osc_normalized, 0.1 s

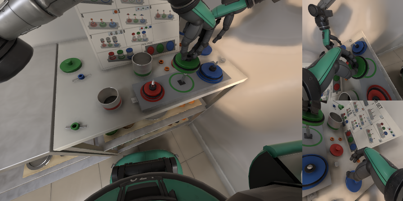R 598 -333 111, 0 1 -100, 46 89 1, 39, tips 15 20 124, 24 74 125, 6 74 125, -10 40 66, -21 39 60. L 441 -175 154, -1 0 -100, -36 93 0, 19, tips 15 -29 124, 24 -63 126, 6 -62 125, -10 -43 56, -22 -42 51. Base. Camera 183 -12 351, 48 -10 -87, -14 -99 3

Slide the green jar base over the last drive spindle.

[0.000, 0.000, 0.000, 0.000, 0.000, 0.000, 0.19, 0.000, 0.000, 0.000, 0.000, 0.000, 0.000, 0.000, 0.000, 0.000, 0.000, 0.000, 0.000, 0.000, 0.000, 0.000, 0.000, -0.020, -0.025, 0.000, 0.000, 0.000, 0.91, 0.000, 0.000, 0.000, 0.000, 0.000, 0.000, 0.000, 0.000, 0.000, 0.000, 0.000, 0.000, 0.000, 0.000, 0.000, 0.000, 0.000, 0.000]
